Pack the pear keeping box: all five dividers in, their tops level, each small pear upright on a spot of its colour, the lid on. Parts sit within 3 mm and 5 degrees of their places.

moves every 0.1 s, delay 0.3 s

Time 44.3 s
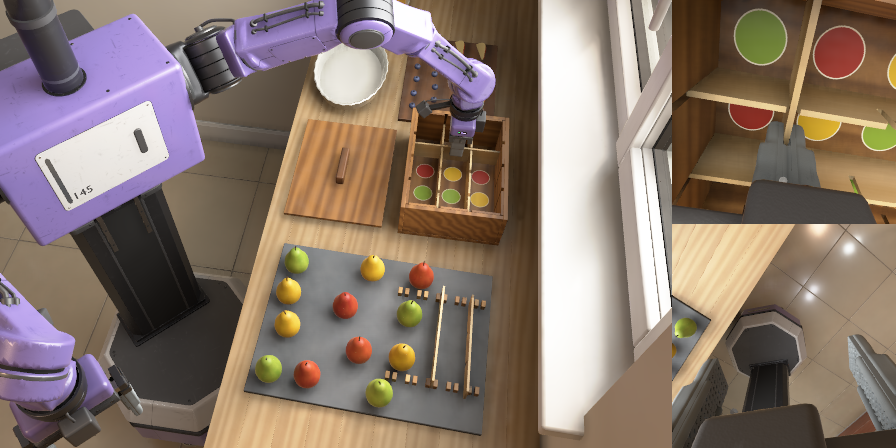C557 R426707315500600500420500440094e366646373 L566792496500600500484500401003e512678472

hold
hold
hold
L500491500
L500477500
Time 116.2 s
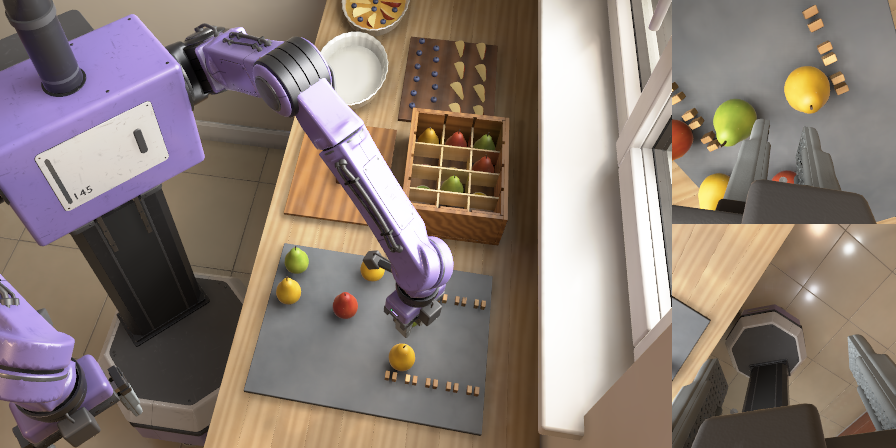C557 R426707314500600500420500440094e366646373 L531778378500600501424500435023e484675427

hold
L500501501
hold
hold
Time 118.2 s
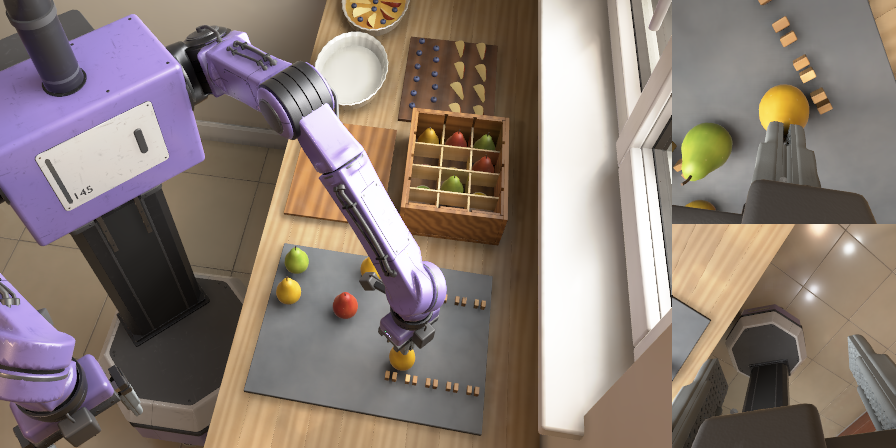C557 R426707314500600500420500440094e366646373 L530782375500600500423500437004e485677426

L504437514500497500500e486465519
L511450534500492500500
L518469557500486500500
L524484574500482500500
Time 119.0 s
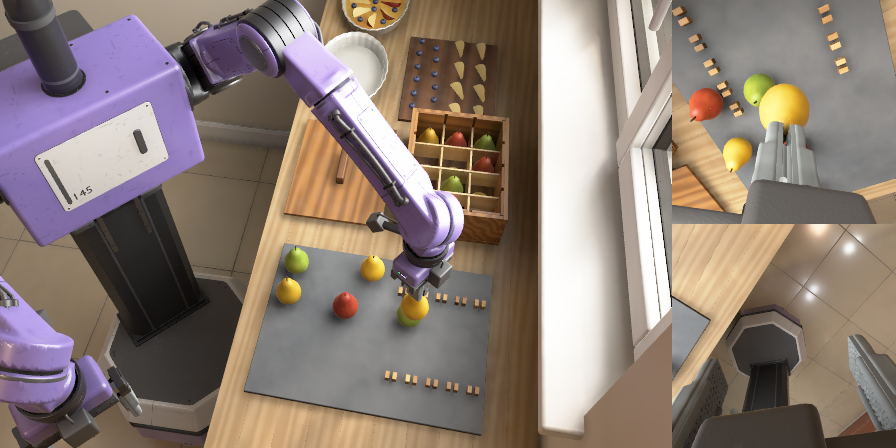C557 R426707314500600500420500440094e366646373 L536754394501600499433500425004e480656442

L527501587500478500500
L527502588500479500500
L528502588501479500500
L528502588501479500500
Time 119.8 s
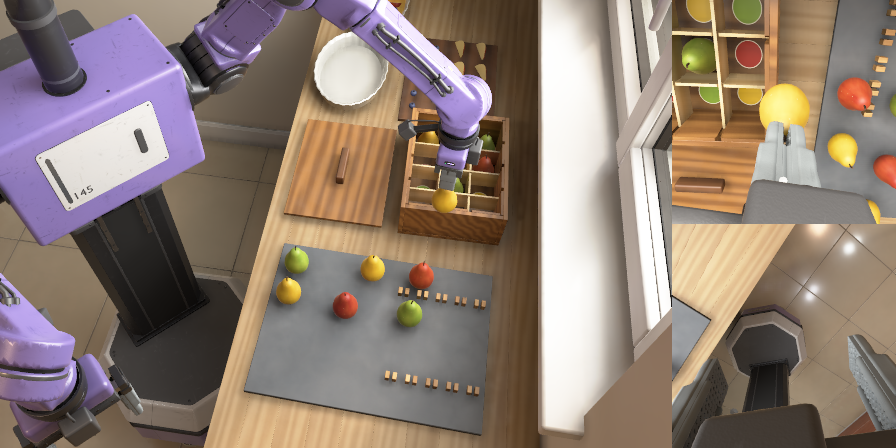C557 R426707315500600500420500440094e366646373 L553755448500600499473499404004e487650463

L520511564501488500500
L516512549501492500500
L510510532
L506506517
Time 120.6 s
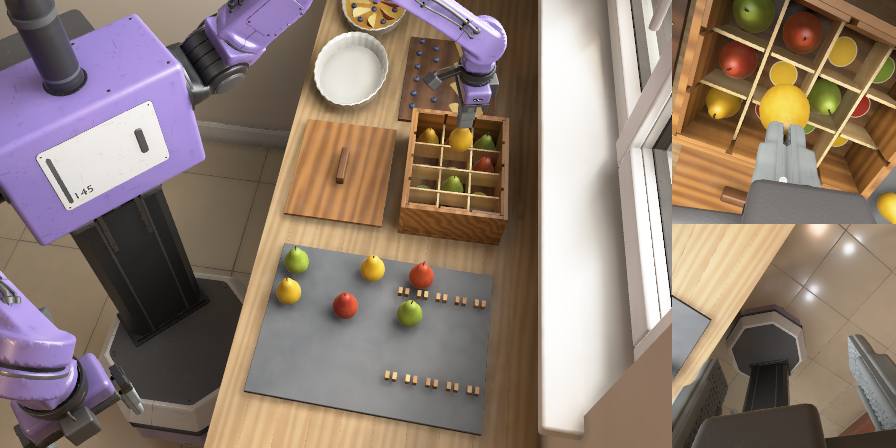C557 R426707315500600500420500440094e366646373 L565760488500600500507500400004e497657479

L500500500
L499507500
L499515500
L499524500
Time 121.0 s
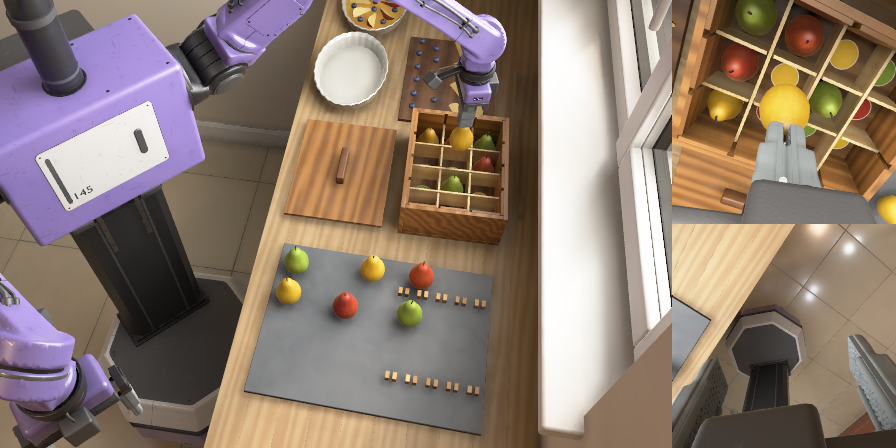C557 R426707315500600500420500440094e366646373 L566760488500600500507500400004e497657479

L499531500
L500536500
L500539500
L500538500
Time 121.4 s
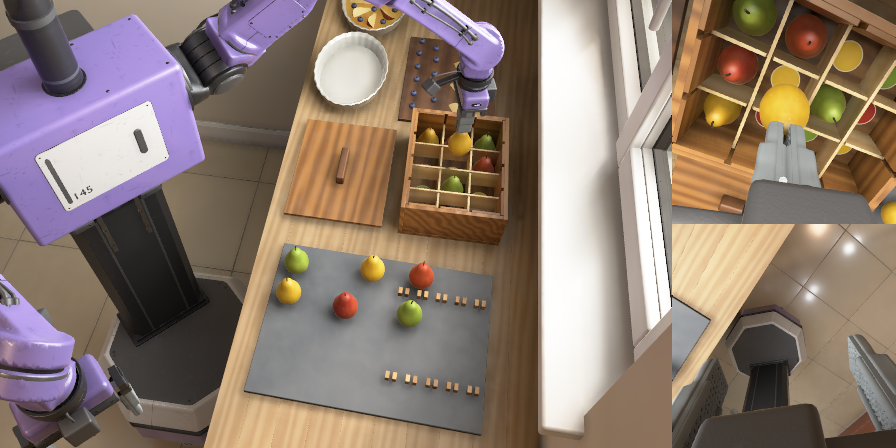C557 R426707315500600500420500440094e366646373 L565767488500600500507500400004e500660480

L499534500
L499527500
L499520500
L500511500
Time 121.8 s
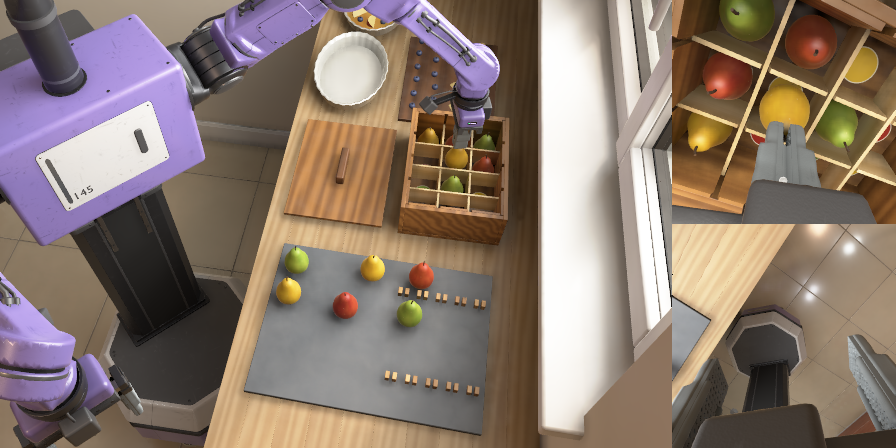C557 R426707315500600500420500440094e366646373 L565779488500600500507500400004e505666480

hold
L500501500
hold
hold
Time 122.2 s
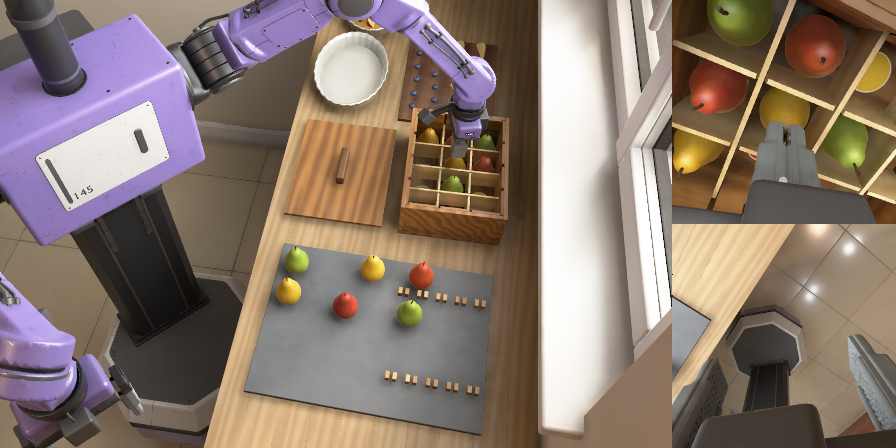C557 R426707315500600500420500440094e366646373 L565784488500600500507500400004e507669480

L499501500500500500521
hold
hold
hold
L500497500
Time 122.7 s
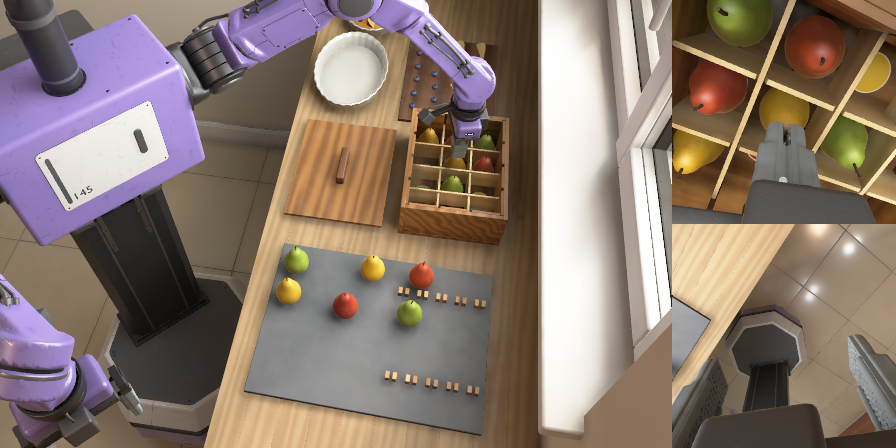C557 R426707315500600500420500440094e366646373 L565785488500600500507500400022e507669480

L500485500
L499471498
L491463486500502500500
L480464472501506500500
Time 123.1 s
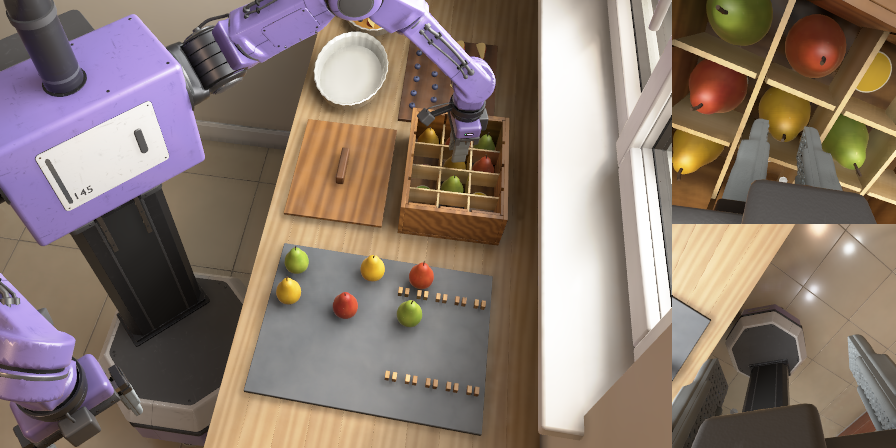C557 R426707315500600500420500440094e366646373 L565784488500600500507500400025e507669480

L466474455501514501500
L457485441501521501500
L450495432500525501500
L447500428500526501500
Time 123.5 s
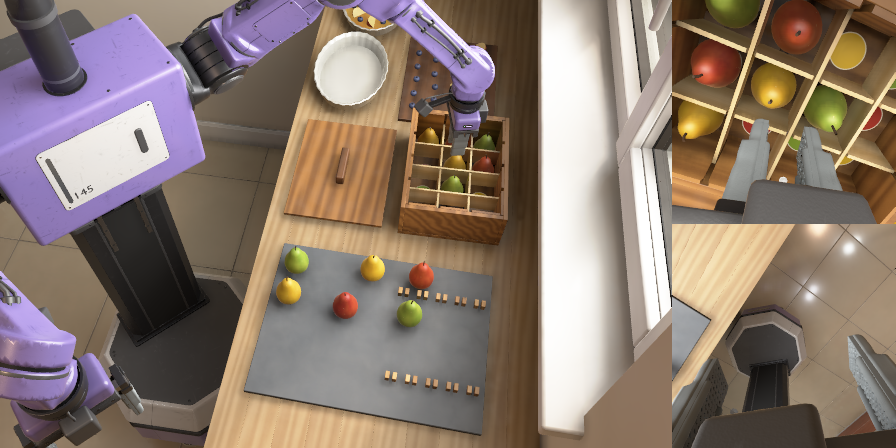C557 R426707315500600500420500440094e366646373 L560772481501600500501500400025e499659476

L446501427500525501500
L446501427500525500500
L445502427499525500500
L445502426499525501500
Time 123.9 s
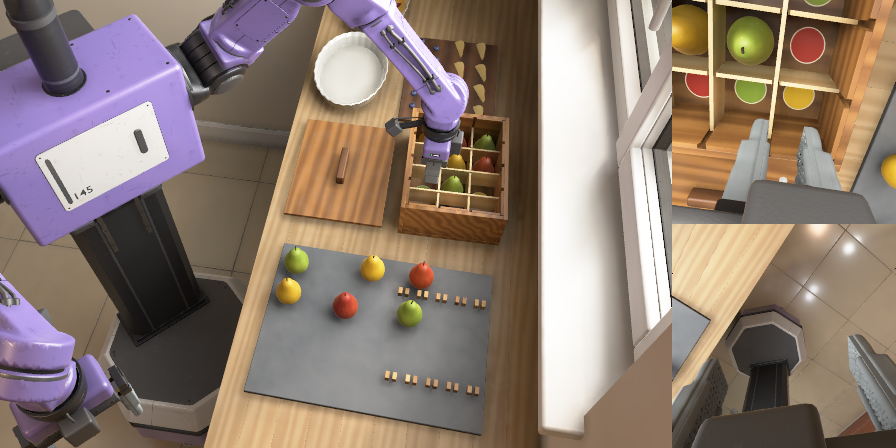C557 R426707315500600500420500440094e366646373 L544771457500600501473501404025e490652466

L445502426499526501500
L446503426500526501500
L448505428500526501500
L450508431499524501500
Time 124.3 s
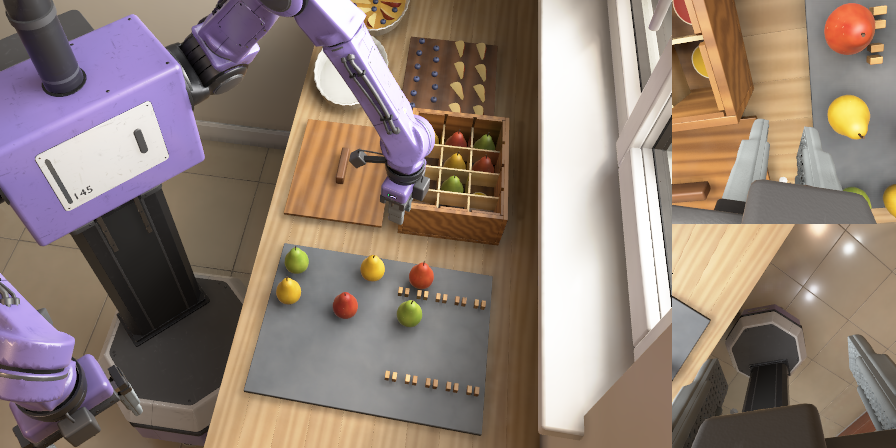C557 R426707315500600500420500440094e366646373 L528771436501600501450501414025e483649458

L456517439499520501500
L464525450499515501500
L476531467499509501500
L487530482
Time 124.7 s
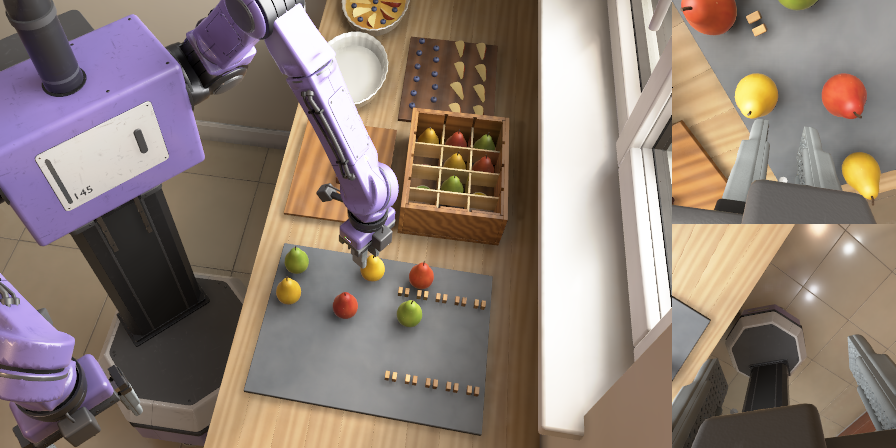C557 R426707314500600500420500440094e366646373 L510774410501600501425501433025e474651444

L496521493
L499511498
hold
hold
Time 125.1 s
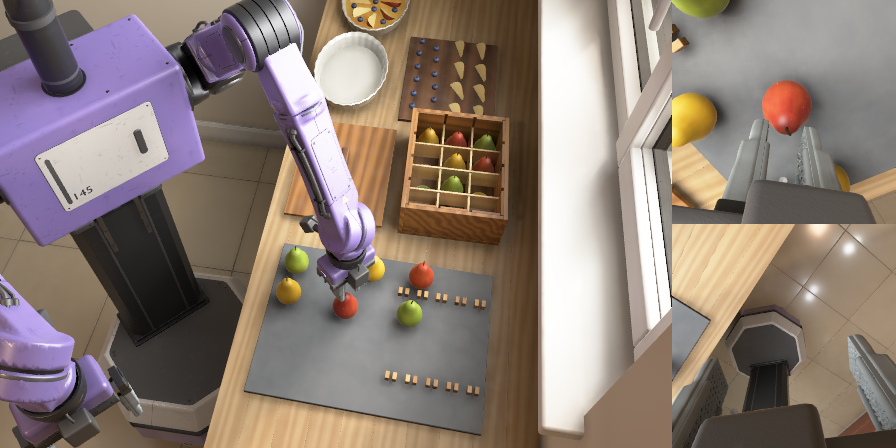C557 R426707314500600500420500440094e366646373 L504783402500600501420501440025e474656437

L500500500
hold
L501500500500500500485
hold
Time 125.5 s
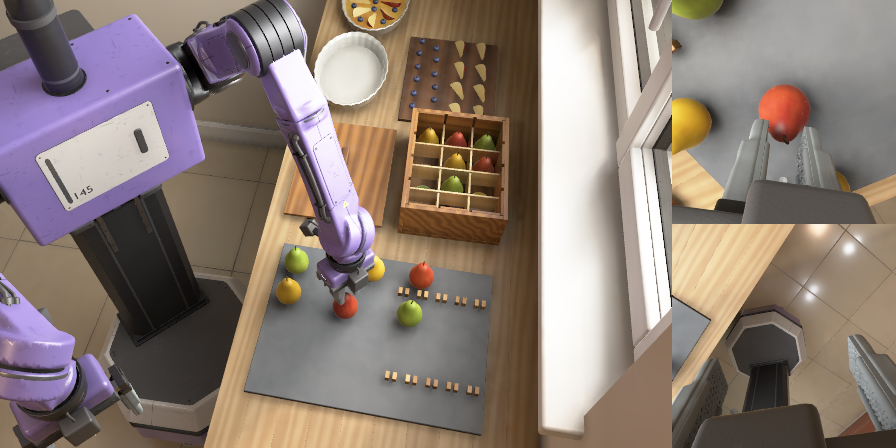C557 R426707315500600500420500440094e366646373 L503784402500600500420500440025e476658436

L500500500
hold
hold
hold
L500500500500500500497
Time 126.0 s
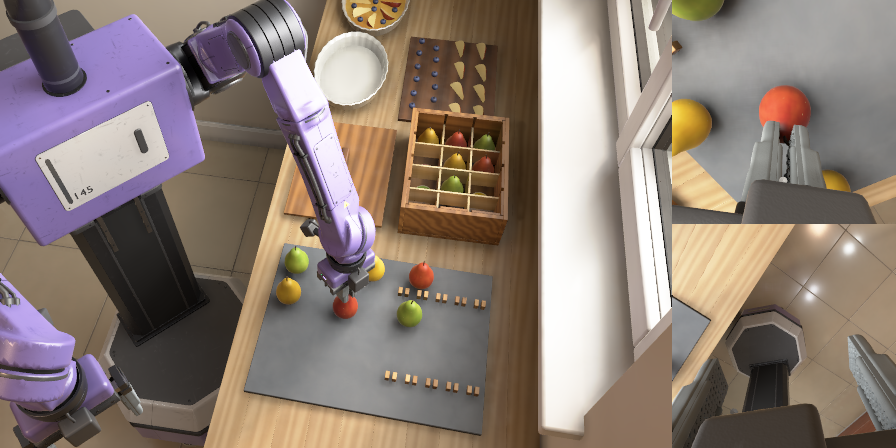C557 R426707315500600500420500440094e366646373 L504784402500600500420500440009e476658436

hold
hold
hold
L500496500
L500488500
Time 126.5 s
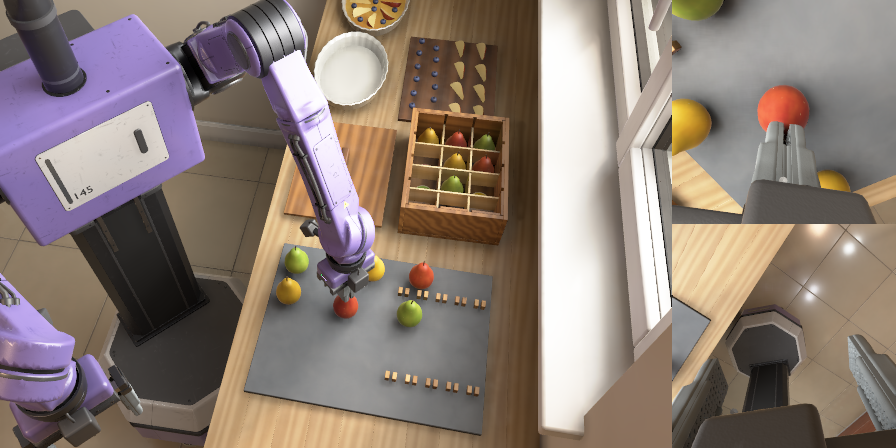C557 R426707315500600500420500440094e366646373 L504785402500600500420500440003e476658436

L500475500
L500460500
L500445501
L500435502e472468531
L505438512500497500500
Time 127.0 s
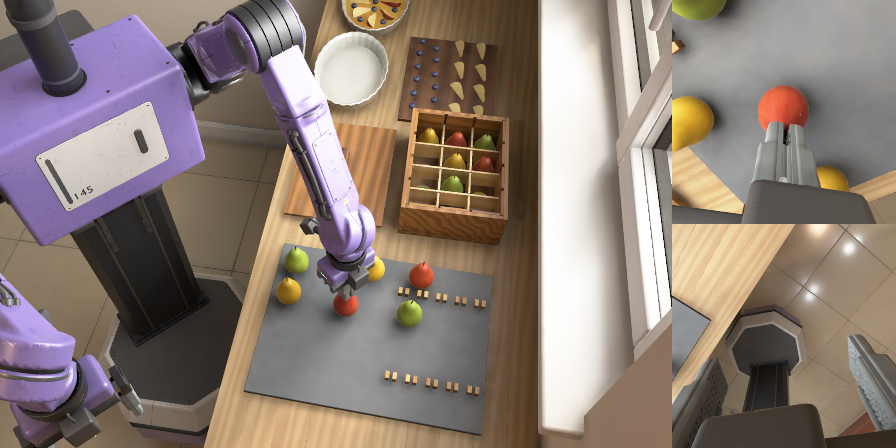C557 R426707314500600500420500440094e366646373 L504780402500600500420500440003e473654439

L514451529500491500500
L525468549500484500500
L534484565500478500500
L539494575500474500500
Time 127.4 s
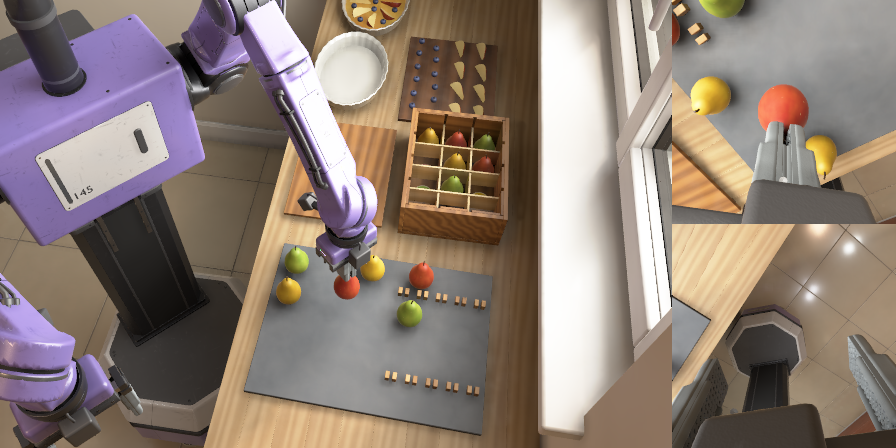C557 R426707315500600500420500440094e366646373 L505760404500600500421500438003e465644450

L541500579500473500500
L541501580501473500500
L542502581501473500500
L542502581501473500500e518503519
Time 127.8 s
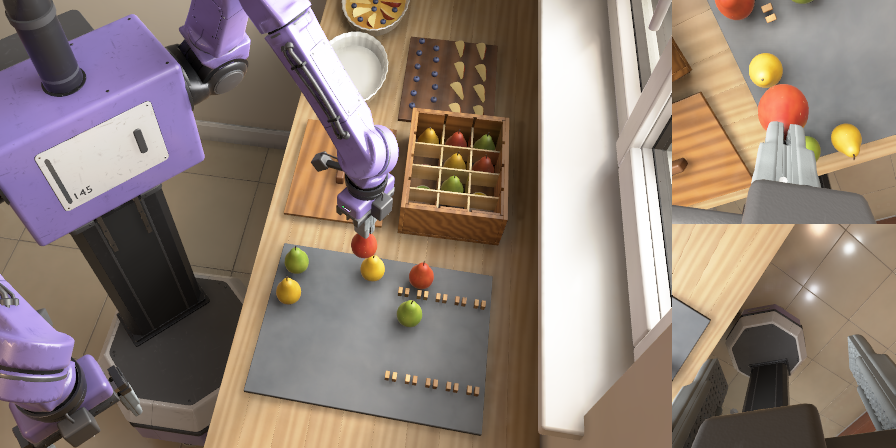C557 R426707315500600500420500440094e366646373 L516754425500600499439500421003e467640461

L542502582501473500500e519506507
L541502579501471500500e520509499
L538503574501469499500e523511499
L536505568501471499500
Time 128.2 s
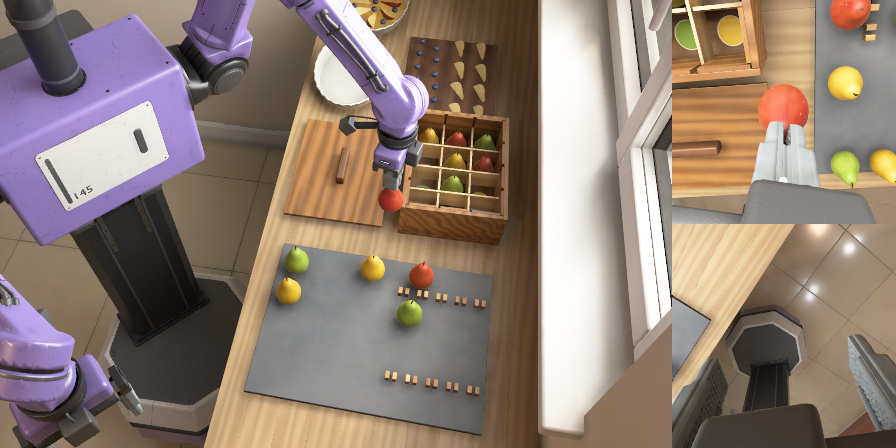C557 R426707315500600500420500440094e366646373 L529754451500600499466499406003e472641468

L534508565501478499500
L530511558501485499500
L524512547501490499500
L516511531501494499500
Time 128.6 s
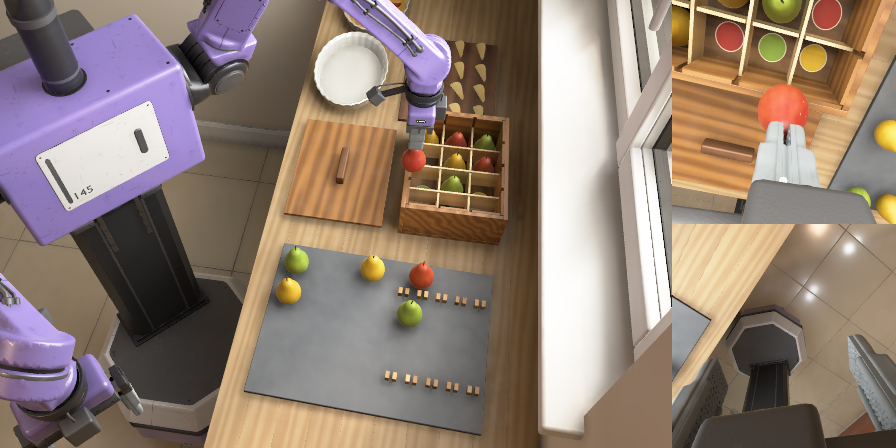C557 R426707314500600500420500440094e366646373 L541756475500600499498499400003e481645471

L508506517
L503502506
L501500502501499500500
L500499500
